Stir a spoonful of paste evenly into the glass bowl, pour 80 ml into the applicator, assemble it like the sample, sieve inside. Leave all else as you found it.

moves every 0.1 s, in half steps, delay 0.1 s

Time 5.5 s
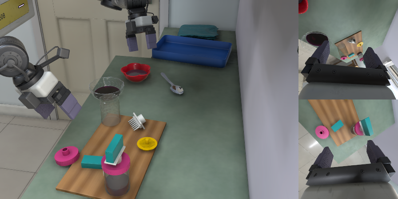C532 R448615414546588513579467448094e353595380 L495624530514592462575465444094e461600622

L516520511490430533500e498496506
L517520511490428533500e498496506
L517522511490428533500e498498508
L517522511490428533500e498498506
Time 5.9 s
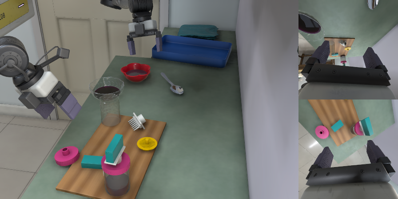C532 R448615414546588513579467448094e353595380 L498628532512592462597481484094e460599623

L517522511490426534500e498498508
L517522513490424534500e498496508
L518522516490424533500e498496508
L518522516492424533500e498496508
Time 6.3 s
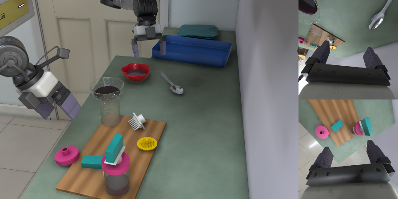C532 R448615414546588513579467448094e353596380 L502633534510592461593505536094e460599624

L518522516492422535500e498496508
L518522516492422535500e498496508
L520520518490424533500e498496508
L520520518491424531500e495498509
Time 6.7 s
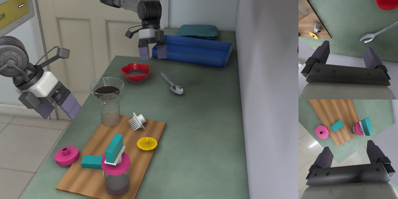C532 R448615414546588513579467448094e353595380 L506637538509592461557527578094e460598626

L518520518493426531500e496498507
L517522520492426533500e498496506
L517520520493426531500e498496508
L518518522493428531500e498496508
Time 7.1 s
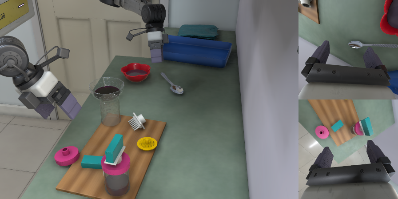C532 R448615414546588513579467448094e353595380 L509642541509591460502540592094e459597627

L517518520491430529500e498496506
L517518520491432529500e498496506
L515518519492434527500e499498504
L515518519492436527500e498498506
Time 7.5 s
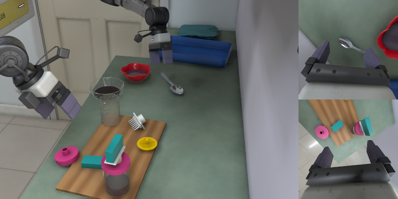C532 R448615414546588513579467448094e353595380 L513645546510591460450539577094e459596629

L515516519493440525500e499498504
L515514521493442523500e499498504
L513514520495444524500e496498505
L511514518494448521500e499498504
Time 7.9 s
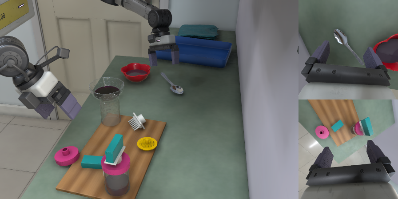C532 R448615414546588513579467448094e353595380 L516649550511591460416530545094e458596630

L512512516494450519500e499498504
L512510516494454519500e499498504
L512510516495458517500e499496504
L510510516495462515500e499496504
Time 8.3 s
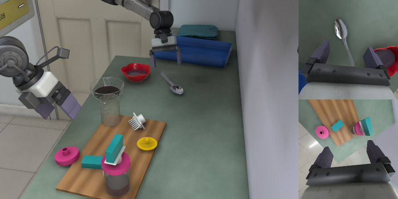C532 R448615414546588513579467448094e353596380 L519651553512591460402517511094e458596630

L509508513496464513500
L507508512497468511500
L507506511495472511500
L505506510495478509500e499498502
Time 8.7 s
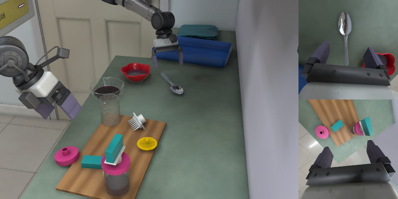C532 R448615414546588513579467448094e353595380 L520653556513591460401507485094e457595631

L504506507498482508500e501494502
L505504506498484506500
L503502503499488504500
L501500502499492502500
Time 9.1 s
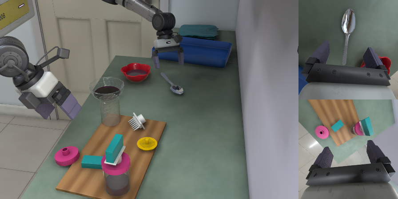C532 R448615414546588513579467448094e353596380 L521654558513591460404501471094e457595631

hold
hold
L500504500500502500460
L503520497500502500460
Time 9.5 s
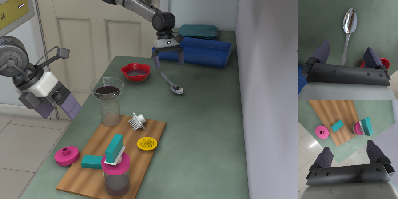C532 R448615414546588513579467448094e353596380 L522654558514591460406500467094e457595632

L504536493500500500460
L504532493
L501516496500500500460
L503522497500500500462
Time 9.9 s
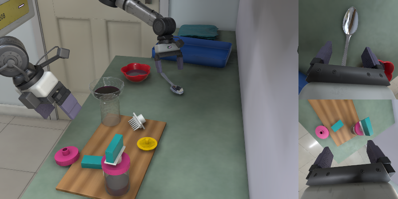C532 R448615414546588513579467448094e353596380 L522660557514591460405500468078e457598629

L504542493
L503550490
L503540490500500500472
L504528495
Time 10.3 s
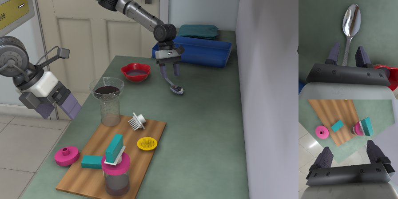C532 R448615414546588513579467448094e353596380 L523667556513591460405500468041e458602626

L502520499
L501510498
hold
hold
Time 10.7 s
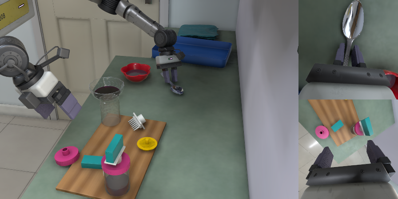C532 R448615414546588513579467448094e353596380 L523671555513591460405500468022e458604624

L500500500500500500478
hold
hold
hold
hold
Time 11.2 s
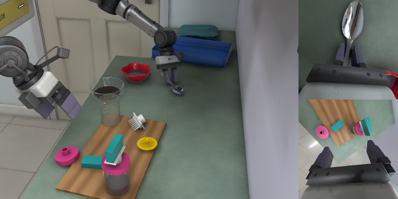C532 R448615414546588513579467448094e353596380 L523671555513591460405500468017e458604624

hold
hold
hold
L500482500
L499462502500502500500e504476514
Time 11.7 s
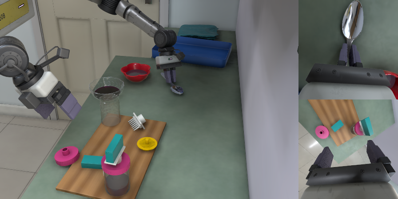C532 R448615414546588513579467448094e353596380 L523671555513591460405500468010e458604624

L496438505500512500500e506464523
L486426511500526500500
L465424521500540500500
L444434535500550500500
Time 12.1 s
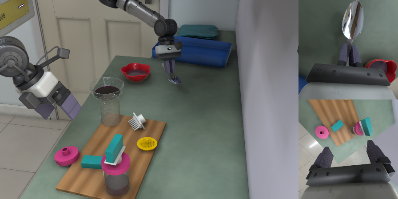C532 R448615414546588513579467448094e353596380 L521658556509591459402500479010e458598628

L423456548499552502500
L414478558499552502500
L409498560499550502500
L409512558499550502500
